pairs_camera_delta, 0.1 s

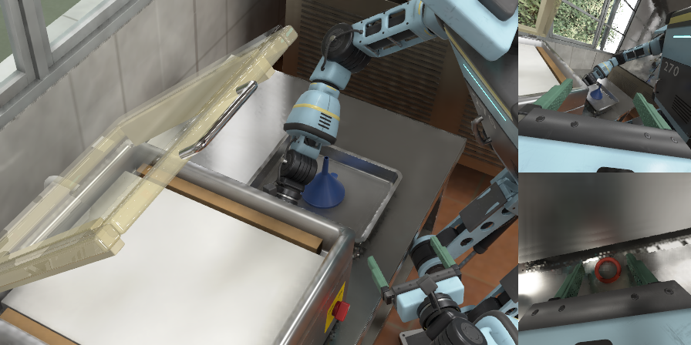R 14 180 1850, -38 93 -1, -88 -36 31, 76. L 259 147 1400, -28 -64 72, 95 -29 11, 110. Camera 2039, 2 -70 -72

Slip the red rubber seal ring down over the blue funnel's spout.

R: position x=-2 y=+3 z=+3 | L: position x=+0 y=+0 z=+0
